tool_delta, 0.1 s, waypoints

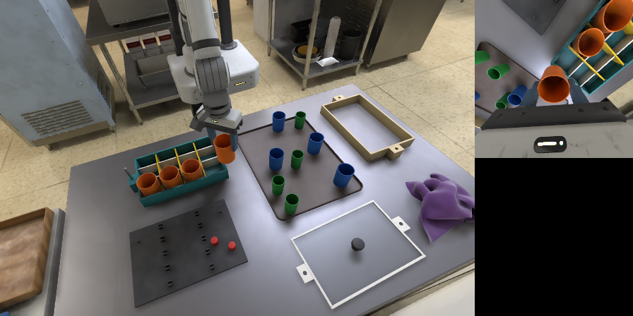R -75 505 485, 1 100 0, -91 1 41, 56. Base. Camera 649, -5 76 65, 100 7 0

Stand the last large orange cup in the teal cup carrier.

R520542523499501500488 B500500500
